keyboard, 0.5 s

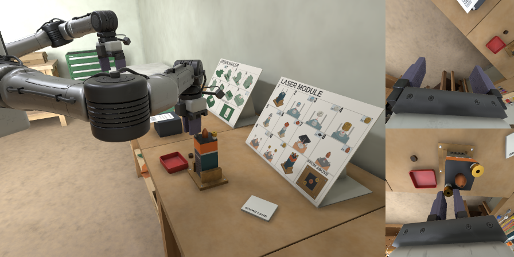R -20 314 710, 0 100 0, 58 0 -82, 18. L -324 165 999, 0 100 0, 78 0 -63, 94. Base. Camera 495, -2 40 91, 100 6 0

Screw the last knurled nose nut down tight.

R> a1 w13 e54 x8
